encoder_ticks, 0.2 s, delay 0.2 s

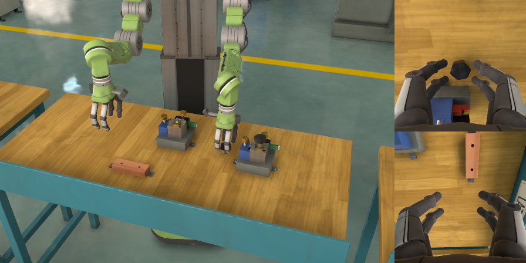R joints 6 -7 57 63 118 150 129, 506 -239 172, 0 0 -100, 96 -28 0, 69, tips 18 -42 147, 18 43 147, -18 43 147, -18 -43 147. L joints -3 -26 69 47 35 -109 21, 450 176 40, 0 0 -100, -96 29 0, 48, tips 19 32 147, 18 -32 147, -18 -32 147, -18 32 147. Torso joints 848. Base. Camera 1732 171 991, -82 -7 -57, -7 100 -2
2113,1969,2696,2770,3396,3753,3515,69,18,-42,147,18,43,147,-18,43,147,-18,-43,147,2010,1747,2829,2583,2445,813,2290,48,19,32,147,18,-32,147,-18,-32,147,-18,32,147,848,0,0,2048

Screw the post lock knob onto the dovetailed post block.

2113,1969,2696,2770,3396,3753,3515,69,18,-42,147,18,42,147,-18,43,147,-18,-43,147,2009,1748,2820,2583,2438,827,2284,42,19,30,146,18,-29,147,-18,-29,147,-18,30,147,848,0,0,2048
